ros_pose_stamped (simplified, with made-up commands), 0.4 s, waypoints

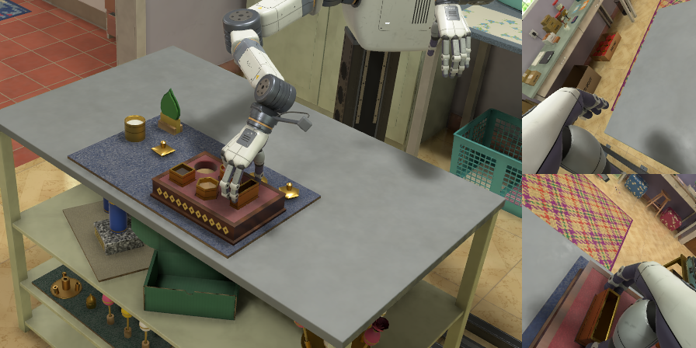R 675 -537 92, 0 0 -100, 65 -76 0, 71, tips 15 2 124, 24 87 125, 7 87 125, -10 43 56, -22 42 51. L 450 -30 289, 0 0 -100, -100 0 0, 96, tips 15 12 123, 21 -106 124, 4 -106 125, -13 -107 122, -28 -104 102. Base. Camera 2106 -820 1087, -82 18 -55, 17 98 7
right_pose: {position: {x: 0.6751, y: -0.5374, z: 0.0918}, orientation: {x: -0.939, y: -0.344, z: 0.002, w: 0.002}}
right_gripper: {position: 0.0708}
right_thumb: {thumb_x: 0.0155, thumb_y: 0.0016, thumb_z: 0.1244}
right_index: {index_x: 0.0237, index_y: 0.0875, index_z: 0.1253}
right_middle: {middle_x: 0.0067, middle_y: 0.0873, middle_z: 0.1251}
right_ring: {ring_x: -0.0105, ring_y: 0.0431, ring_z: 0.0555}
right_little: {little_x: -0.0220, little_y: 0.0420, little_z: 0.0507}
left_pose: {position: {x: 0.4504, y: -0.0297, z: 0.2892}, orientation: {x: 0.707, y: -0.707, z: 0.000, w: 0.000}}
left_gripper: {position: 0.0960}
left_thumb: {thumb_x: 0.0150, thumb_y: 0.0120, thumb_z: 0.1231}
left_index: {index_x: 0.0211, index_y: -0.1056, index_z: 0.1242}
left_middle: {middle_x: 0.0039, middle_y: -0.1062, middle_z: 0.1253}
left_ring: {ring_x: -0.0126, ring_y: -0.1069, ring_z: 0.1215}
left_little: {little_x: -0.0282, little_y: -0.1044, little_z: 0.1022}
base: {forward: 0.0000, left: 0.0000, turn_left: 0.000}

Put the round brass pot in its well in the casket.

right_pose: {position: {x: 0.6370, y: -0.5599, z: 0.1235}, orientation: {x: -0.938, y: -0.347, z: 0.001, w: 0.002}}
right_gripper: {position: 0.0800}
right_thumb: {thumb_x: 0.0155, thumb_y: -0.0004, thumb_z: 0.1244}
right_index: {index_x: 0.0237, index_y: 0.0952, index_z: 0.1253}
right_middle: {middle_x: 0.0067, middle_y: 0.0940, middle_z: 0.1253}
right_ring: {ring_x: -0.0102, ring_y: 0.0404, ring_z: 0.0613}
right_little: {little_x: -0.0220, little_y: 0.0397, little_z: 0.0549}
left_pose: {position: {x: 0.4503, y: -0.0295, z: 0.2897}, orientation: {x: 0.707, y: -0.707, z: 0.000, w: 0.000}}
base: {forward: 0.0002, left: 0.0002, turn_left: 0.000}
